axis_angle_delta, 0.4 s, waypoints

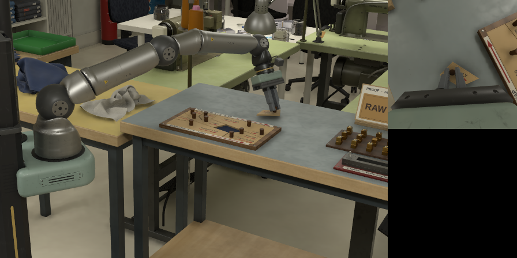R 783 -97 35, 9 -43 -90, -98 -21 0, 13. Base. Camera -418 -1799 768, 43 82 -37, 89 -45 2

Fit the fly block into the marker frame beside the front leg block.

position: -3.0 -0.7 3.5; rotation: 0.03 0.00 1.00 18.0; gripper: 0.0
